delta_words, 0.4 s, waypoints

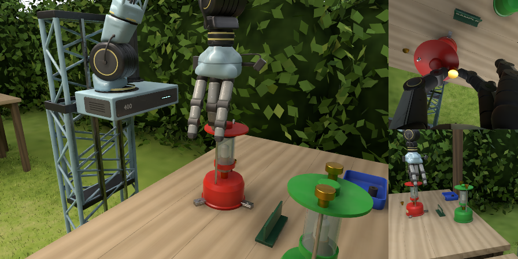R 59 184 645, -1 100 1, -34 1 -94, 18, tips 0 -22 175, 30 101 173, 0 19 177, -30 99 175. Camera 426, 0 31 95, 100 0 0

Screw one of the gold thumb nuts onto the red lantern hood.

R left 1 up 1 away 1 cw 44 close 15t500526488i500494503m500459477r500500500
